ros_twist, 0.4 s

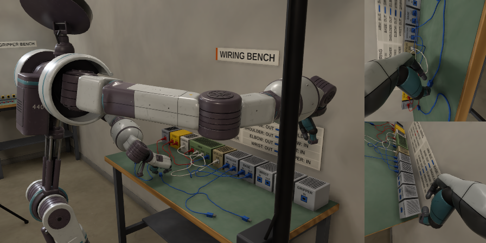R 762 -584 305, 15 -13 -98, 63 77 0, 14, tips 24 34 133, 26 83 136, 9 55 93. L 490 72 31, 32 63 -71, -90 44 -2, 11, tips 21 -36 153, 23 -81 154, 9 -54 92. Base. Camera -370 -1276 739, 58 77 -27, 80 -60 -2

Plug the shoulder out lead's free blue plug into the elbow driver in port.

right_twist: {linear: {x: 0.000, y: 0.000, z: 0.000}, angular: {x: 0.00, y: 0.00, z: 0.00}}
right_gripper: {position: 0.014}
right_thumb: {thumb_x: 0.000, thumb_y: 0.000, thumb_z: 0.000}
right_index: {index_x: 0.000, index_y: 0.000, index_z: 0.000}
right_middle: {middle_x: 0.000, middle_y: 0.000, middle_z: 0.000}
left_twist: {linear: {x: 0.001, y: 0.001, z: -0.027}, angular: {x: 0.00, y: 0.00, z: 0.00}}
left_gripper: {position: 0.010}
left_thumb: {thumb_x: 0.001, thumb_y: 0.000, thumb_z: 0.001}
left_index: {index_x: 0.000, index_y: 0.001, index_z: 0.002}
left_middle: {middle_x: 0.001, middle_y: 0.000, middle_z: 0.002}
cmd_vel: {linear: {x: 0.000, y: 0.000}, angular: {z: 0.000}}
